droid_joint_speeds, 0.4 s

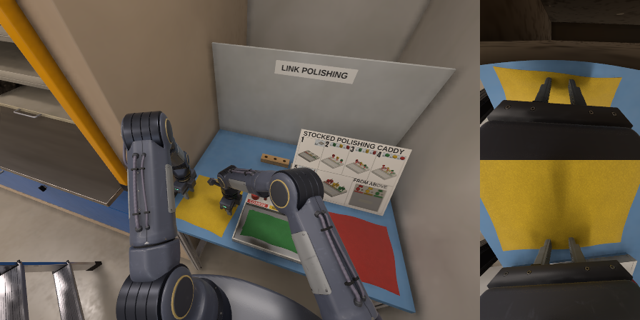R joints -41 84 3 60 -24 52 -28, 447 202 16, 0 0 -100, 100 -6 0, 34. L joints 14 50 -24 91 1 32 58, 458 418 16, 0 0 -100, 100 -5 0, 34. Torso joints 591. Base. Camera 49 28 785, 65 22 -73, 32 -95 0

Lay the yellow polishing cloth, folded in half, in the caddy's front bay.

[0.01, 0.03, 0.00, -0.02, 0.00, -0.01, 0.00, 0.69, 0.01, 0.03, 0.01, -0.01, 0.01, -0.02, -0.01, 0.69, 0.000, 0.000, 0.000, 0.000]
